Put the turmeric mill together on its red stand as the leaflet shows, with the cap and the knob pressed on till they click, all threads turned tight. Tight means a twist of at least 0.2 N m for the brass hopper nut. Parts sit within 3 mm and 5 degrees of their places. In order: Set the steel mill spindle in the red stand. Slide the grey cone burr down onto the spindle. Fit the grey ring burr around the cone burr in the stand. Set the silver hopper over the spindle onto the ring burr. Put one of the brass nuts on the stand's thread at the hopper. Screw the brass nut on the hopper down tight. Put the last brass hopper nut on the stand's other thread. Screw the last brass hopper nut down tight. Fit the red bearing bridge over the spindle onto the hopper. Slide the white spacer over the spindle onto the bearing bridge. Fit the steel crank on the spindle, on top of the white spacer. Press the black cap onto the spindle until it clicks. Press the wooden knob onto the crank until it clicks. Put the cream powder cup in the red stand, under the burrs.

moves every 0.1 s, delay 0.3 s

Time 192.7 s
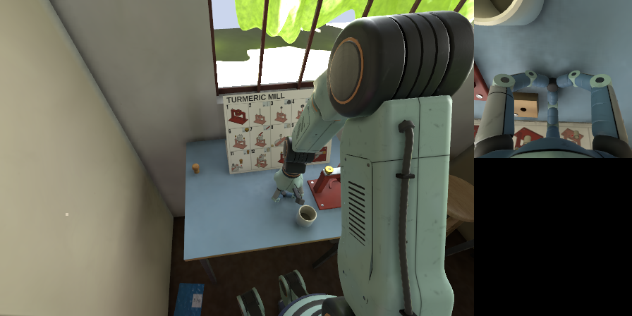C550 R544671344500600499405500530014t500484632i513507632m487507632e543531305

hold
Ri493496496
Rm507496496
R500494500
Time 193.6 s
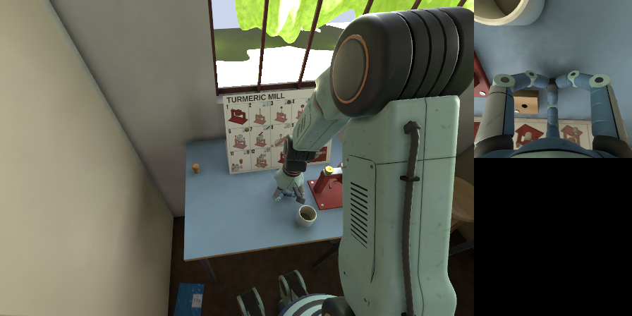C550 R544666343500600499405500530013t500485632i512507632m487507632e543527299

R522448503499503500500
R531453504499507500500
R538459505499509500500
R543462506499509500500
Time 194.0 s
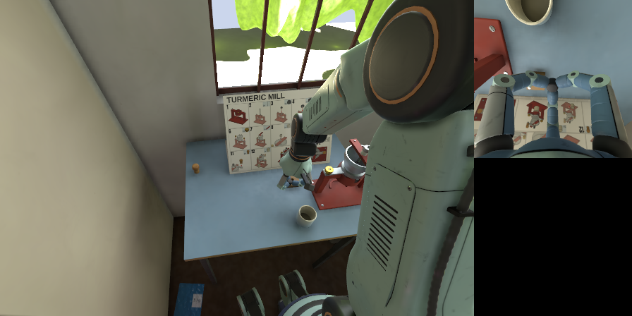C550 R548646344500600500405500531013t500485632i512507632m487507632e545518284

R545465506500508499500
R547466507500508499500
R546466506499508499500
R546466506499508499500
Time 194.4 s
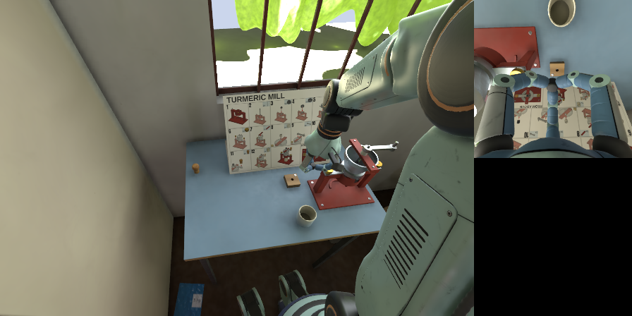C550 R565627346499600499410499543013t500485632i512507632m487507632e549515277

R544467506500508500500
R540471505500507500500
R531482504499505499500
R520498503499503499500
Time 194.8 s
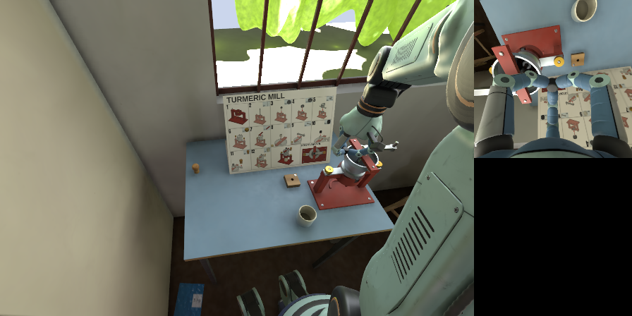C550 R585612349499600499415500553013t500485632i512507632m487507632e553515278

R510506502500502499500
R504505501
hold
hold
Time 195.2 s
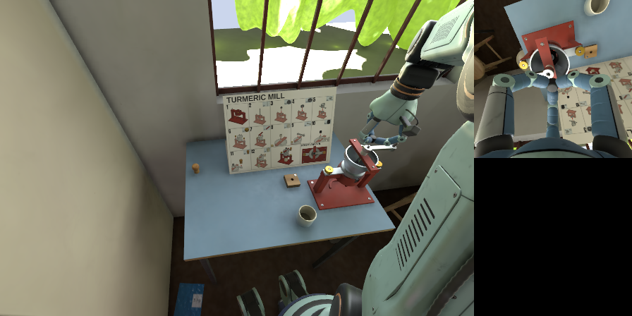C550 R596607350499600498419500559013t500485632i512507632m487507632e556516280

hold
R500502500
R500503500501500501500
R500504500
R500504500500500500500
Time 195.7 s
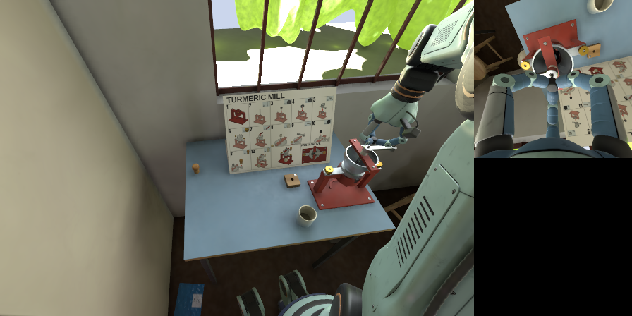C550 R597608351500600499420501559013t500485632i512507632m487507632e556516281

R500504500i494495495m506495496
R500504500
R500505500
R500505500
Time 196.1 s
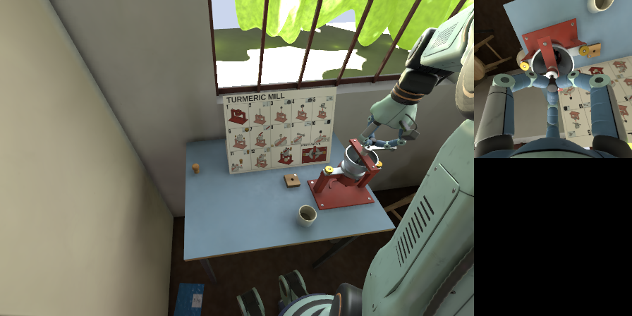C550 R597609351499600499420500559013t500485632i512507632m487507632e557516281

R500504500
R500504500
R500504500
R500504500
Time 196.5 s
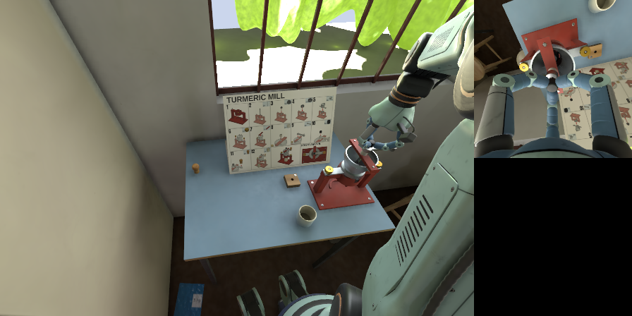C550 R597611351499600499420500559013t500484632i512506632m487506632e557517282

R499503500
hold
R500500500
hold
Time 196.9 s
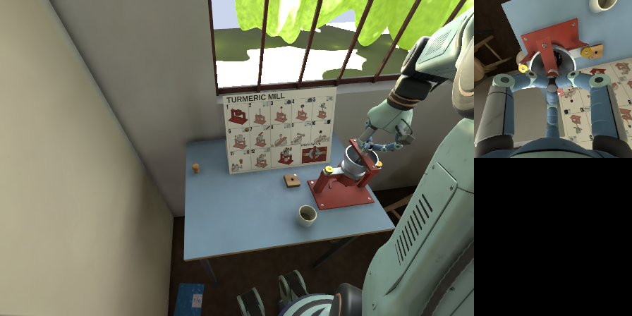C550 R597613351499600499420500559013t500484632i512506632m487506632e557517282

Rt500507496i491494494m509495494
R500501500t500514490i483490485m518490485
R500502500t500521483i475485474m525486474
R500503500m525485474
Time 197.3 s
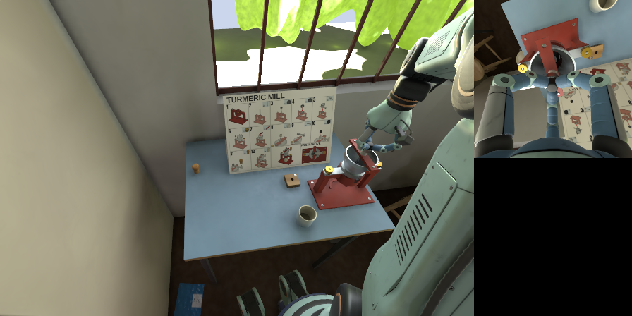C550 R597613351499600499420500559013t500484632i512506632m487506632e557517282

R500504500
R500505500
R500506500
hold
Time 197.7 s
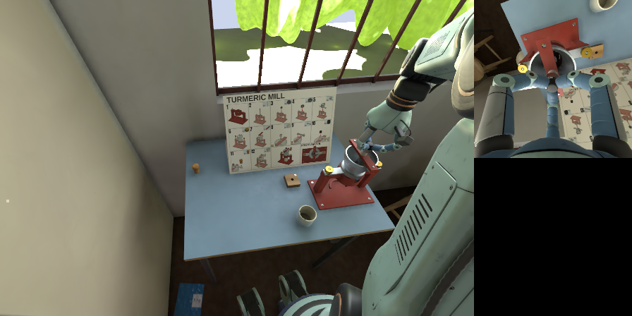C550 R597613351499600499420500559012t500485631i512506631m488506631e557517282

hold
R500508499
R500509499
R500508500i474486474m526486474
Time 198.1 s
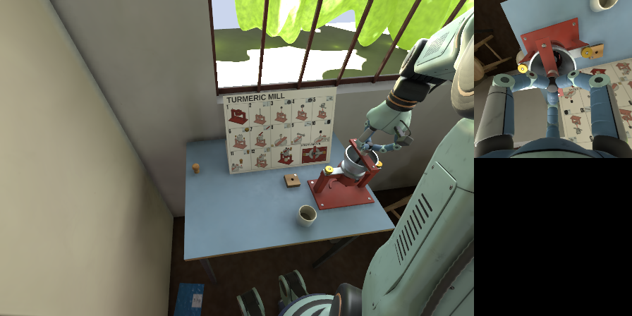C550 R597613351499600499420500559012t500485631i512506631m488507631e557517283

hold
hold
R500505500t500517488i477487479m523487479
R500503500t500514490i480489483m520489483
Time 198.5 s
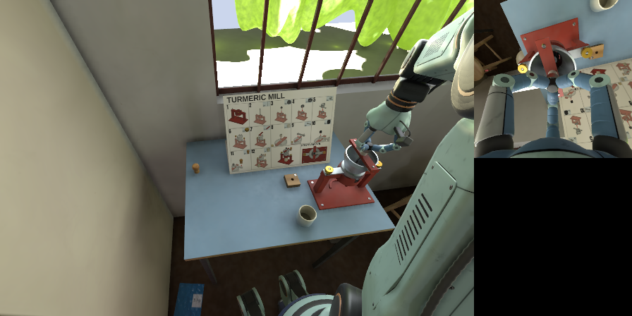C550 R597614351499600499420500559012t500485631i512506631m488507631e557517283

R500500500t500513492i482490486m517490486
R500498500t500511493i484492488m516491488
R500498500t500510493i485492489m515492489
R500498500t500510493i486493489m514493489
Rt500509494i487493490m513493490
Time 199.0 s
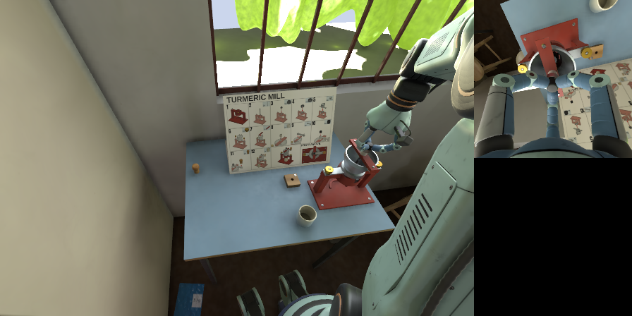C550 R597613351499600499420500559012t500485632i512506632m488506632e557517282

hold
Ri488494491m512494491
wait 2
R500500500
R500501500
hold
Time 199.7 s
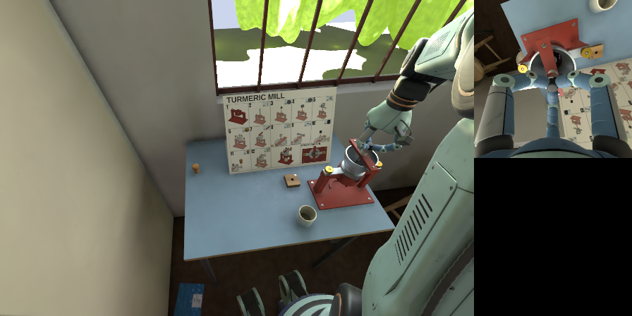C550 R597613351499600499420500559012t500485632i512506632m488507632e557517282

hold
Rt500504497i494497496m506497496
Rt500500501i499500500m501500500
Rt500498500i502501500m498501500
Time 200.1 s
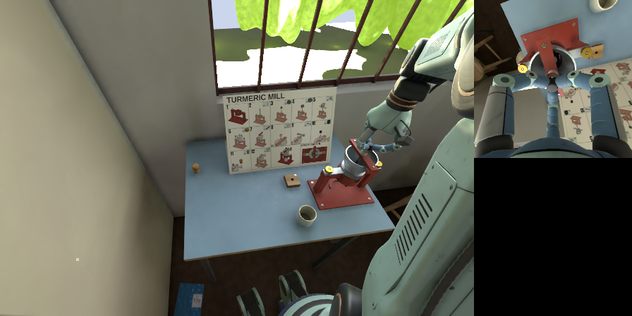C550 R597613351499600499420500559012t500485632i512506632m488507632e557517282

Rt500496500i504502500m497502500
Rt500494500i505503500m495503500
Rt500495500i505503500m495503500
Rt500498500i503502500
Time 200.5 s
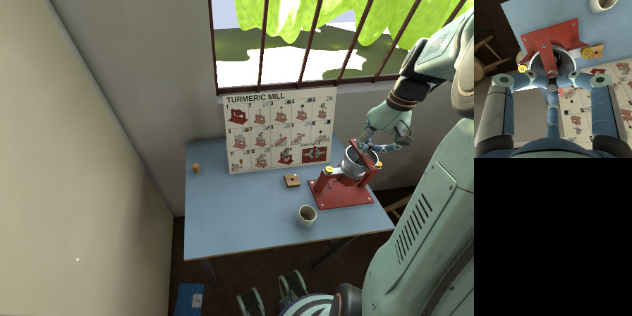C550 R597613351499600499420500559017t500482632i514507632m486508632e557517282

Rm499501500
hold
hold
R499486500t500493501i506504501m493504501
R495473500500501500500
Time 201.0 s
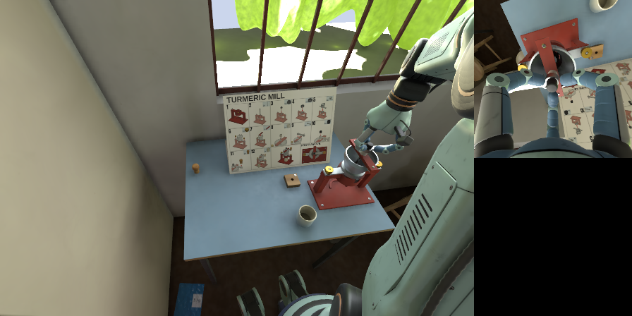C550 R597613351499600499420500559027t500478632i519510632m482511632e557517282

R481475502500505500500
R466486505500509500500t500498500m498501500
R455501508500511500500
R450515508500513501500
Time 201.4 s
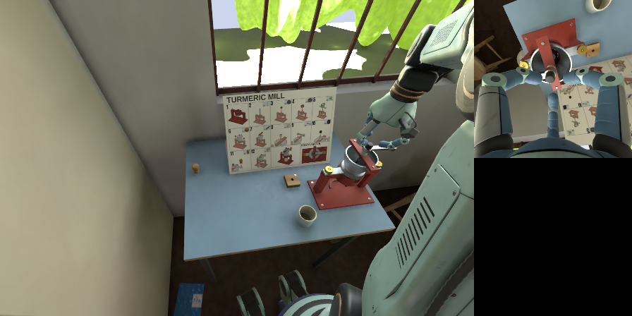C550 R593605351499600499422500562040t500472633i524514633m476514633e555515279

R447521508500514501500
R447521507500513501500
R446521507500513501500
R447521507501514500500
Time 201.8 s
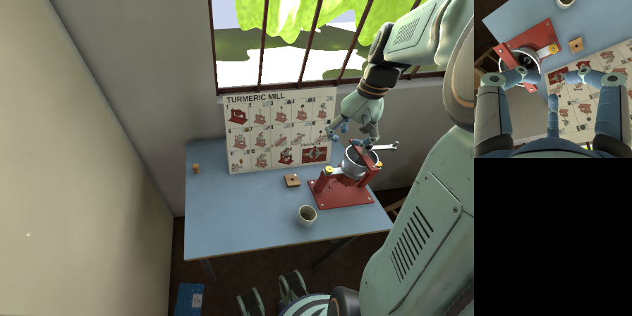C550 R572610354499600499435500576041t500471633i525514633m475515633e550515278

R448521508501514500500
R447521508500513501500
R447521508500513501500
R448521508500513501500
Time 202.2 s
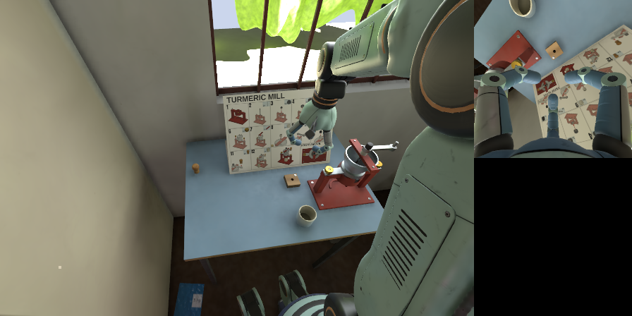C550 R549619357500600500452500588041t500471633i525514633m475515633e546516281

R447521508501514501500
R447521508501514501500
R446522508500514501500
R446521508500514501500
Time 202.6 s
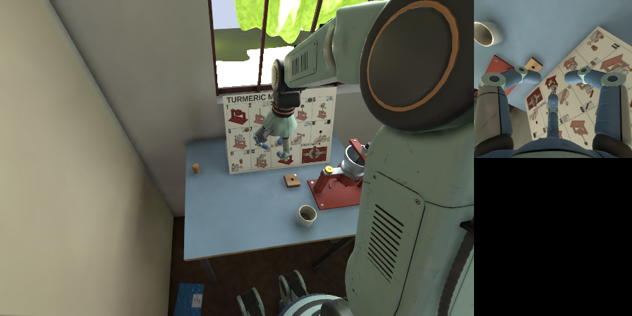C550 R526628361500600500470500595041t500471633i525514633m475515633e540520288

R448521508501513501500
R448521508501513501500
R447521508500513501500
R446521508500514501500
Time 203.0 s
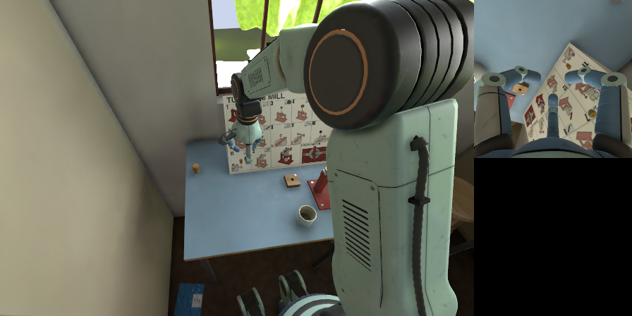C550 R503637364500600500491500600041t500471633i525514633m475515633e530527297

R448521508501514501500
R449521508501513501500
R452520507500513501500
R457519507500513501500
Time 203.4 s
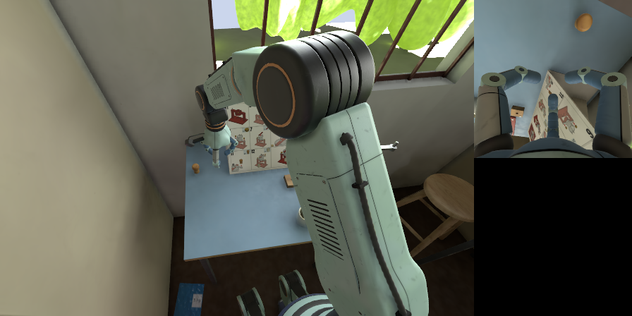C550 R479646367500600500512500599041t500471633i525514633m475515633e518538304

R471521505501508501500
R484522503
R494514502
R499504500500500500500
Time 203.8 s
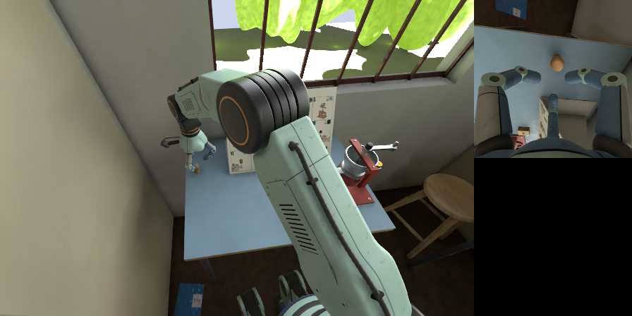C550 R461655370500600500528500596041t500471633i525514633m475515633e507551309

R500500500
R500500500
R500502500
R501508500
R502516501
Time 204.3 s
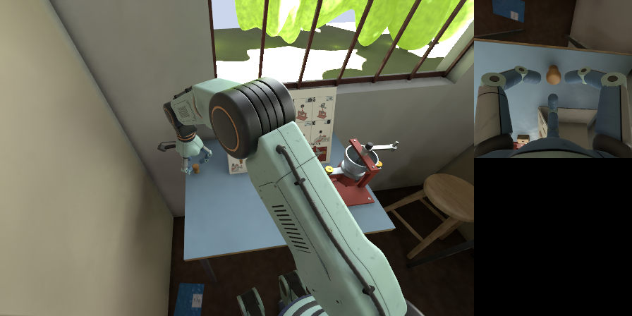C550 R460659371500600501528499596041t500471633i525514633m475515633e506553310

R501521501
R501522501
R501519501
R500513501
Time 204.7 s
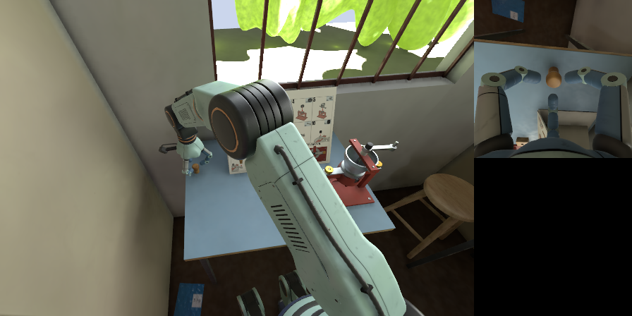C550 R460663371500600501528500596041t500471633i525514633m475515633e505556312

R500507500
hold
hold
hold
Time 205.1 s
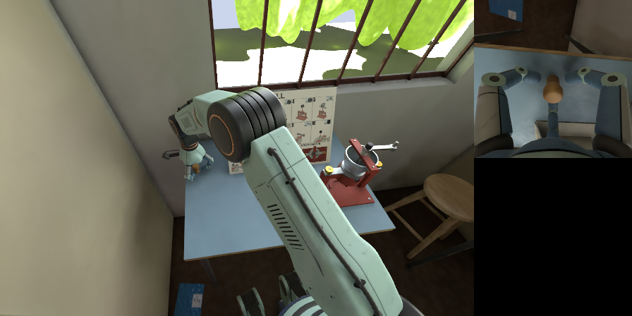C550 R460671371500600500528500596041t500471633i525514633m475515633e504560313

Rt500507500i495497500m505497500
hold
Ri495497500m505497500
Rt500503500i495497500m505497500
Rt500502500i495497500m505497500
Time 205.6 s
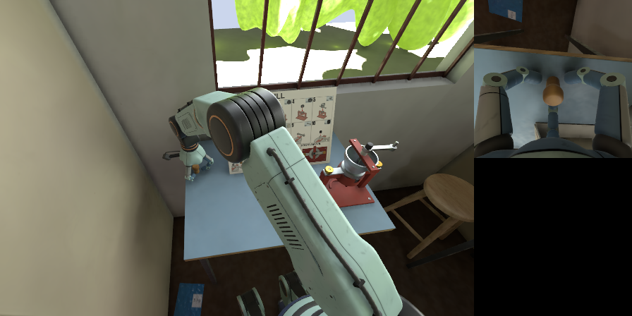C550 R460671371500600501528500596033t500476633i521512633m478513633e504560313

Rt500503500i495497500m505497500
Rt500503499i495497499m505497499
Rt500504499i495497499m505497499
Rt500499500i499500499m501499499
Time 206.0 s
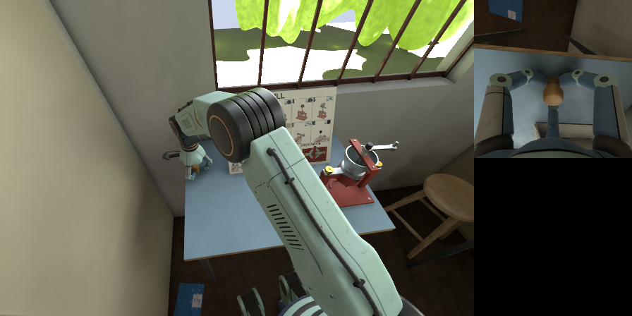C550 R460671371500600501528500596022t500480633i516509633m484509633e504560313

Rt500503498i494497496m505497496
Rt500507495i490494492m510494492
Rt500510494i486493490m513493490
Ri487493491m512493492
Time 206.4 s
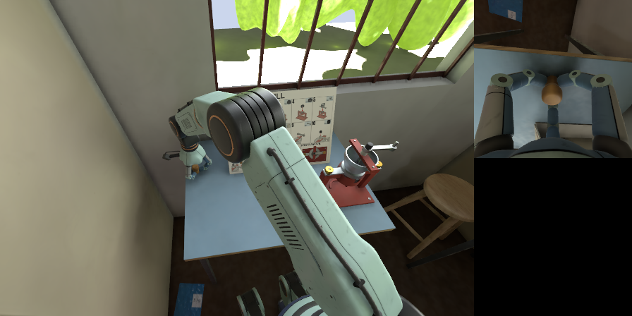C550 R460671371500600501528500596018t500481632i514508633m486508633e504560313

hold
hold
R500489500t500508495
R502478500
R509469499
